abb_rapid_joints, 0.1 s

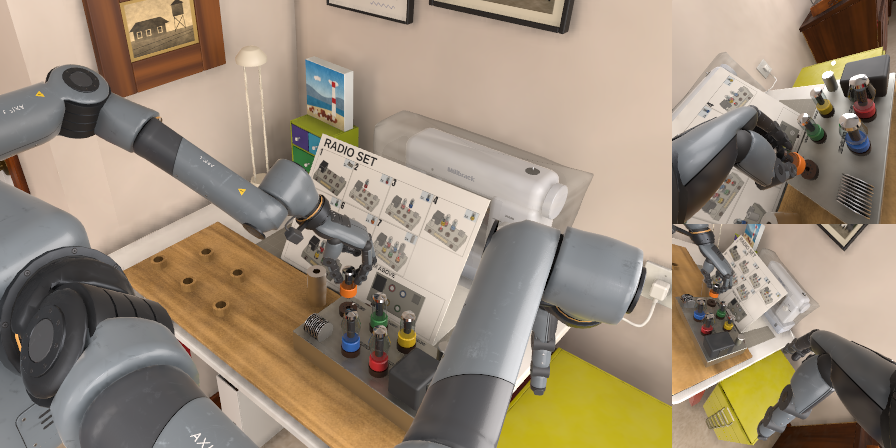R joints -45 81 49 117 97 -60 -10, 437 -499 330, 0 0 -100, 96 29 0, 96, tips 17 -13 122, 29 106 123, 6 107 125, -18 107 121. L joints 87 28 -103 85 60 -29 50, 604 -117 155, 1 0 -100, -67 75 0, 18, tips 16 -27 123, 25 -61 125, 6 -62 124, -14 -43 56. Torso joints 721. Camera -138 -598 874, 68 47 -56, 56 -83 -1
T_ROB_R: MoveAbsJ [-45.1,81.0,49.5,116.6,97.4,-60.3,-9.9], vmax, fine, tool0;
T_ROB_R: g_MoveTo 96.0;
T_ROB_R: Set_thumb [16.8,-12.7,121.9];
T_ROB_R: Set_index [29.1,106.0,123.5];
T_ROB_R: Set_middle [5.6,107.0,124.6];
T_ROB_R: Set_ring [-18.0,106.8,121.1];
T_ROB_L: MoveAbsJ [86.9,27.7,-103.3,85.4,60.0,-29.2,49.9], vmax, fine, tool0;
T_ROB_L: g_MoveTo 17.7;
T_ROB_L: Set_thumb [16.2,-27.4,123.4];
T_ROB_L: Set_index [24.8,-61.5,124.9];
T_ROB_L: Set_middle [5.6,-61.7,124.2];
T_ROB_L: Set_ring [-13.6,-42.7,56.1];
Set_torso [720.6];

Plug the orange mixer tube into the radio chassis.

T_ROB_L: MoveAbsJ [86.5,27.6,-103.3,85.2,59.5,-29.1,50.3], vmax, fine, tool0;
T_ROB_L: g_MoveTo 3.1;
T_ROB_L: Set_thumb [21.0,-57.8,111.5];
T_ROB_L: Set_index [23.8,-43.6,118.1];
T_ROB_L: Set_middle [5.6,-48.4,117.9];
T_ROB_L: Set_ring [-13.4,-42.3,56.2];
